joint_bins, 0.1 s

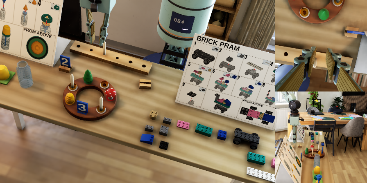R joints 26 30 112 0 37 -26, 656 -303 162, 2 -1 -100, 0 -100 1, 28. Torso joints 154. Camera 1690 69 1123, -64 -10 -76, -27 96 10

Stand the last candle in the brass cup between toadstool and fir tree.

129 126 136 128 122 127 40 128
